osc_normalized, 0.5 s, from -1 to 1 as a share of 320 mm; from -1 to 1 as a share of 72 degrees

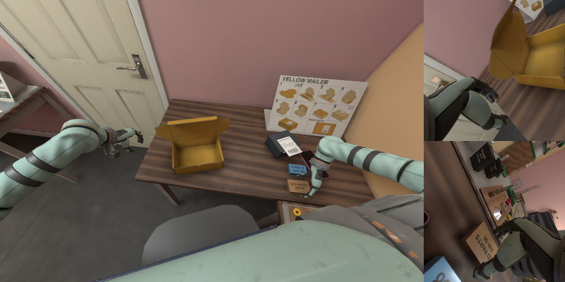R 187 -460 828, 11 32 -94, -94 33 0, 72, tips 13 -3 105, 18 81 106, 3 82 105. L 464 196 975, 0 0 -100, -83 56 0, 38, tips 13 -14 104, 17 -64 106, 3 -65 105. Base. Head -14 52. Camera 87 -19 1453, 56 -15 -81, -24 -97 1

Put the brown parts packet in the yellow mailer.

[0.000, -0.002, -0.036, -0.003, 0.004, 0.004, 0.04, 0.000, 0.021, 0.000, -0.001, -0.024, 0.000, 0.000, -0.023, -0.003, 0.000, 0.000, 0.000, 0.000, 0.000, 0.000, 0.05, 0.000, 0.000, 0.000, 0.000, 0.000, 0.000, 0.000, 0.000, 0.000, 0.000, 0.000, 0.000, 0.000, 0.000]
